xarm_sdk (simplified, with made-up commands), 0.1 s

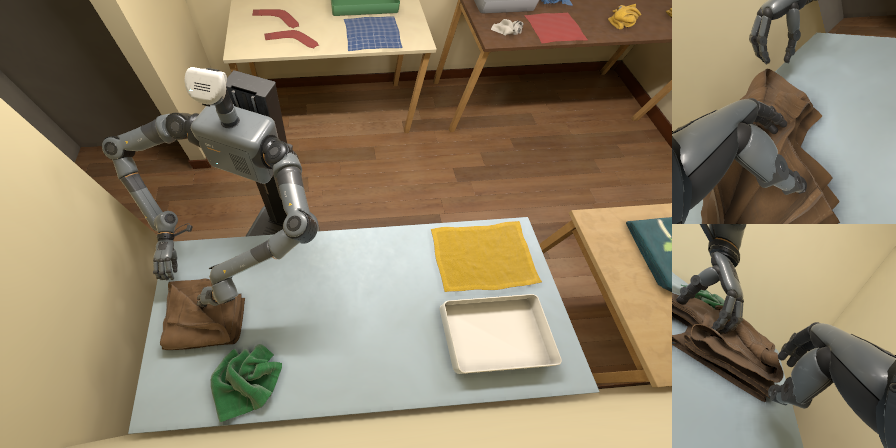R 567 -103 72, 58 30 -76, 67 35 65, 41, tips 17 18 123, 26 76 124, 6 76 125, -15 76 121. L 580 115 40, -6 3 -100, -30 95 4, 83, tips 17 3 124, 28 -96 125, 6 -97 125, -17 -97 121. Base. Camera 720 690 1329, -43 -18 -88, -37 93 0
right.set_servo_cartesian([566.6, -102.6, 72.2, 139.5, 0.1, 117.7])
right.set_gripper_position(364)
right.move_thumb(16.7, 18.2, 123.5)
right.move_index(26.2, 75.9, 124.5)
right.move_middle(5.6, 75.7, 124.6)
right.move_ring(-15.2, 76.2, 121.1)
left.set_servo_cartesian([579.6, 114.9, 40.5, 177.5, -2.5, -162.2])
left.set_gripper_position(735)
left.move_thumb(17.3, 3.2, 123.5)
left.move_index(28.1, -96.1, 124.7)
left.move_middle(5.6, -96.7, 124.7)
left.move_ring(-17.1, -96.8, 120.9)
base.move(0.0, 0.0, 0.0)

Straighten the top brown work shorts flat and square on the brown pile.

right.set_servo_cartesian([567.5, -102.4, 71.9, 139.5, 0.1, 117.7])
right.set_gripper_position(365)
right.move_thumb(16.9, 18.7, 123.5)
right.move_index(25.9, 75.4, 124.4)
right.move_middle(5.6, 75.6, 124.6)
right.move_ring(-14.9, 75.8, 121.1)
left.set_servo_cartesian([577.9, 115.9, 44.5, 175.7, -3.1, -162.6])
left.set_gripper_position(719)
left.move_thumb(16.6, 2.5, 123.7)
left.move_index(28.2, -95.1, 125.5)
left.move_middle(5.6, -95.7, 124.5)
left.move_ring(-17.0, -97.4, 120.9)
